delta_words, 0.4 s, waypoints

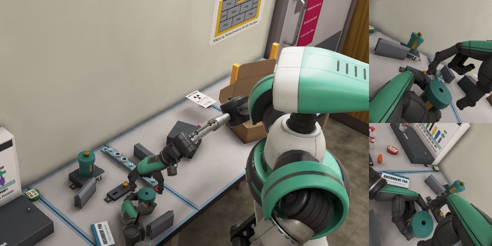R -17 1129 1178, 1 100 0, -99 1 14, 72, tips 15 3 125, 24 91 126, 7 89 125, -10 41 65, -22 39 58. L -16 1181 1174, 56 30 77, 81 0 -59, 41, tips 16 -18 124, 23 -73 125, 6 -75 125, -10 -43 56, -22 -42 51. Base. Camera 1220, 6 58 81, 100 -9 0

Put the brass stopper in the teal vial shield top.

R left 32 away 32 ccw 9 close 31t500517500i500481500m500487500r500499501l501499501 L left 1 tipaway 0 close 15t506456483i498523494m499521493r500500501l500501500 B500500500
